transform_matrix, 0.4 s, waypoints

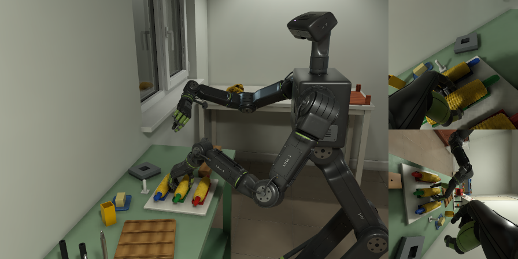R 607 -114 224, 56 36 -75, -47 88 7, 17, tips 14 24 124, 15 69 126, 6 44 74, -10 40 66, -21 39 60. L 535 86 47, -3 -21 -98, -100 10 1, 37, tips 15 -19 124, 21 -71 125, 4 -71 125, -12 -71 121, -28 -68 109. Base. Camera 231 1324 743, 19 -92 -34, -98 -19 -3
right matrix: -0.683 -0.474 0.556 0.607 -0.316 0.878 0.360 -0.114 -0.659 0.070 -0.749 0.224; gripper: 0.017; thumb: 0.014 0.024 0.124; index: 0.015 0.069 0.126; middle: 0.006 0.044 0.074; ring: -0.010 0.040 0.066; little: -0.021 0.039 0.060
left matrix: -0.093 -0.995 -0.026 0.535 -0.974 0.097 -0.205 0.086 0.207 0.007 -0.978 0.047; gripper: 0.037; thumb: 0.015 -0.019 0.124; index: 0.021 -0.071 0.125; middle: 0.004 -0.071 0.125; ring: -0.012 -0.071 0.121; little: -0.028 -0.068 0.109
base: 0.000 0.000 0.000

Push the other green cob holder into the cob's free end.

right matrix: -0.683 -0.474 0.556 0.606 -0.316 0.878 0.359 -0.114 -0.658 0.070 -0.750 0.224; thumb: 0.014 0.024 0.125; index: 0.015 0.069 0.125; middle: 0.006 0.044 0.075
left matrix: -0.093 -0.995 -0.025 0.535 -0.974 0.096 -0.206 0.086 0.207 0.006 -0.978 0.045; gripper: 0.023; thumb: 0.014 -0.026 0.123; index: 0.021 -0.068 0.125; middle: 0.004 -0.069 0.125; ring: -0.012 -0.070 0.121; little: -0.027 -0.068 0.109
